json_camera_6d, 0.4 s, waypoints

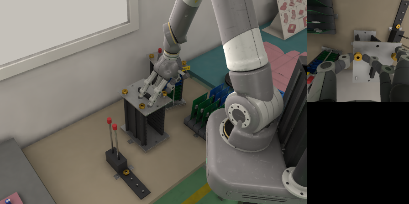R 49 -47 1255, -11 73 67, -76 37 -53, 20, tips 0 -22 176, 30 106 171, 0 21 178, -30 106 170. Base. Camera 1826, 1 -75 -66
{"arm": {"position": [0.049, -0.047, 1.255], "rotation": [0.642, 0.566, -0.516, -0.759, 0.374, -0.534], "gripper": 0.020, "thumb": [0.000, -0.022, 0.176], "index": [0.030, 0.106, 0.171], "middle": [0.000, 0.021, 0.178], "ring": [-0.030, 0.106, 0.170]}, "base": [0.000, 0.000, 0.000]}

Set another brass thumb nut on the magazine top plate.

{"arm": {"position": [0.049, -0.045, 1.257], "rotation": [0.642, 0.566, -0.516, -0.758, 0.374, -0.534], "gripper": 0.006, "thumb": [0.000, -0.018, 0.174], "index": [0.030, 0.106, 0.170], "middle": [0.000, 0.016, 0.176], "ring": [-0.030, 0.106, 0.170]}, "base": [0.000, 0.000, 0.000]}
